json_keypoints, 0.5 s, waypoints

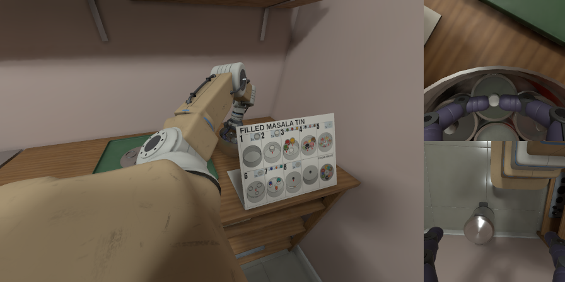R 274 -213 125, 0 0 -100, 0 100 0, 126, tips 0 -74 146, 0 74 147. L 295 640 44, -23 -14 -96, -53 85 0, 9, tips 0 13 128, 0 -13 128. Base. Head 75 35. Camera 45 85 501, 22 79 -58, 96 -27 0
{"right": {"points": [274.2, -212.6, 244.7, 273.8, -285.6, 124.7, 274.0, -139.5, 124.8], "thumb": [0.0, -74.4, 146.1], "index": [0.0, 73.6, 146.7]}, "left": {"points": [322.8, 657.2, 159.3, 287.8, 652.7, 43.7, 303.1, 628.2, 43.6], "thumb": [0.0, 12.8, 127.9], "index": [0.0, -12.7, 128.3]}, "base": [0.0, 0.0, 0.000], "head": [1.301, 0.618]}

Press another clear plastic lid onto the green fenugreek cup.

{"right": {"points": [273.8, -211.8, 245.4, 273.5, -284.8, 125.3, 273.7, -138.7, 125.4]}, "left": {"points": [323.3, 658.1, 158.3, 284.9, 657.7, 42.8, 306.1, 623.8, 42.8], "thumb": [0.0, 19.5, 130.1], "index": [0.0, -19.0, 129.7]}, "head": [1.299, 0.619]}
